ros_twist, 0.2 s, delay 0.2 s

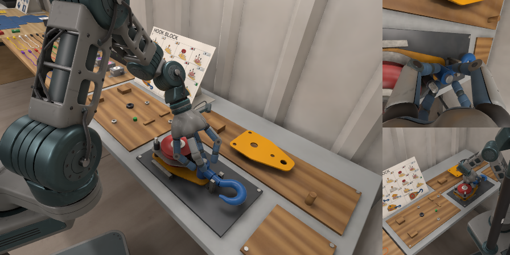R 507 -73 69, 18 -54 -82, -48 -78 41, 45, tips 0 -31 156, 32 0 157, 0 33 158, -32 0 157. Base. Camera 252 -461 540, 38 70 -60, 90 -44 5

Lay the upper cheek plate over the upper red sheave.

twist: {linear: {x: 0.047, y: 0.001, z: 0.179}, angular: {x: 0.20, y: 0.10, z: 0.75}}
gripper: {position: 0.046}
thumb: {thumb_x: 0.000, thumb_y: 0.000, thumb_z: 0.000}
index: {index_x: 0.000, index_y: 0.000, index_z: 0.000}
middle: {middle_x: 0.000, middle_y: -0.009, middle_z: 0.000}
ring: {ring_x: 0.000, ring_y: 0.000, ring_z: 0.000}
cmd_vel: {linear: {x: 0.000, y: 0.000}, angular: {z: 0.00}}
